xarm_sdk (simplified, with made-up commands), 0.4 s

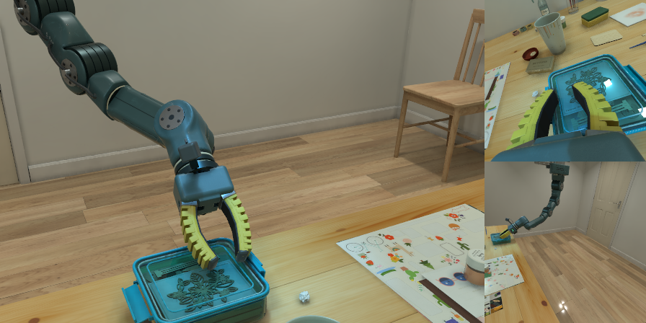R 510 369 61, 79 28 -55, 31 -95 -4, 30. Base. Camera 1062 351 448, -91 6 -40, 7 100 0
arm.set_servo_cartesian([509.8, 369.5, 61.2, -175.3, -56.8, 13.9])
arm.set_gripper_position(279)
base.move(0.0, 0.0, 0.0)

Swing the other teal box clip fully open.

arm.set_servo_cartesian([503.7, 371.0, 45.6, -175.7, -55.6, 14.1])
arm.set_gripper_position(497)
base.move(-0.1, 0.0, 0.0)
